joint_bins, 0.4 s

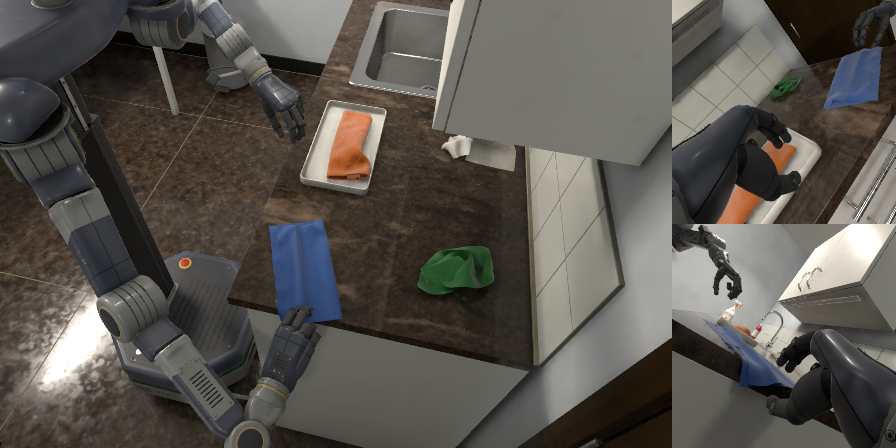R joints 39 51 -19 22 101 -111 -109, 525 -266 917, 13 81 -57, 9 57 82, 40, tips 15 19 124, 24 74 125, 6 74 125, -10 40 66, -22 39 60. L joints 93 73 -105 141 42 -41 31, 376 158 1014, 30 -17 -94, -82 46 -35, 39, tips 15 -20 124, 24 -74 125, 6 -74 125, -10 -40 66, -22 -39 59. Torso joints 604. Base. Camera 658 -655 1761, -11 61 -79, 97 23 3

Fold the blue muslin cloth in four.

124 117 126 147 132 137 136 102 128 128 128 128 128 128 128 127 128 128 128 128 128 128 128 128 128 128 128 128 128 128 105 128 128 128 128 128 128 128 128 128 128 128 128 128 128 128 128 128 128 128
